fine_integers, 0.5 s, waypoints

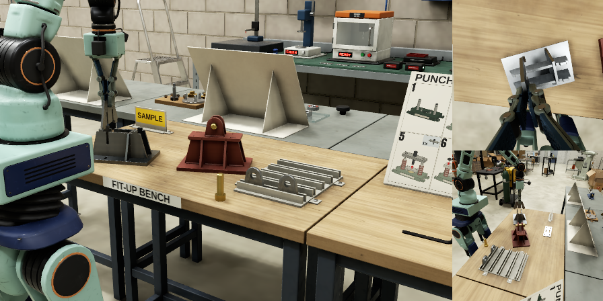R 412 176 168, 0 0 -100, 39 -92 0, 5. Base. Camera -620 -918 470, 79 53 -29, 56 -83 1
41180,17592,16768,30737,6308,-63,546,0,0,0

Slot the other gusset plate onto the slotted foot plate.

41100,17408,13522,30862,6321,-9,0,1,0,-1
